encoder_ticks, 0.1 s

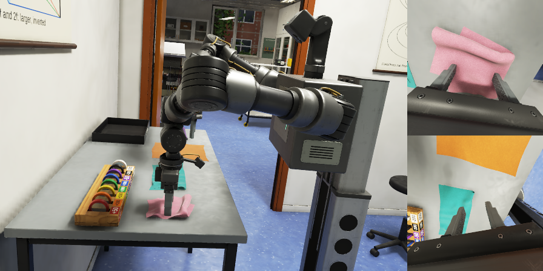R joints 118 24 -113 117 -68 18 58, 468 -169 132, 0 1 -100, -84 -54 -1, 44. L joints 105 29 -120 111 -64 4 -7, 484 218 15, -1 0 -100, -5 100 0, 78. Torso joints 692. Base. Camera 406 1113 464, -1 -97 -25, -100 -1 9
3391,2321,760,3374,1272,2251,2707,44,3237,2372,684,3314,1317,2096,1967,78,692,0,0,2048

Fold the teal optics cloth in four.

3392,2321,760,3373,1272,2252,2707,44,3236,2369,683,3307,1315,2099,1964,79,692,0,0,2048
